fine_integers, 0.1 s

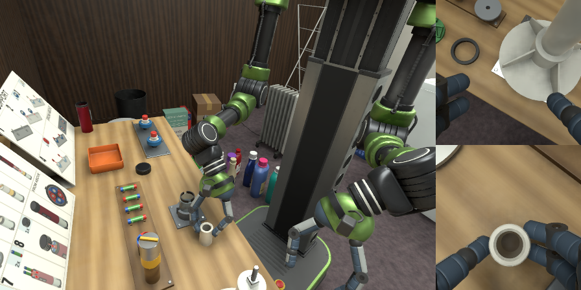R 522 26 50, 42 24 -88, 50 -86 0, 28, tips 0 -22 145, 12 22 147, -12 22 147. L 510 290 169, 52 8 -85, 16 -99 0, 69, tips 0 44 146, 12 -43 147, -12 -43 147. Base. Camera 826 335 573, -61 -60 -52, -74 67 8
52229,2582,4987,-28216,-7608,-7284,2756,0,-2248,14526,1152,2190,14681,-1151,2246,14691,51038,29032,16935,-29708,-2350,-8478,6948,0,4403,14566,1152,-4255,14673,-1151,-4255,14673,0,0,0

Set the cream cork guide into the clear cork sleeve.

52222,2585,5017,-28215,-7608,-7283,1187,0,-1049,14188,1151,1327,14409,-1151,1279,14417,51041,29030,16926,-29711,-2349,-8469,6995,0,4431,14566,1152,-4293,14674,-1151,-4293,14674,1,-1,-1
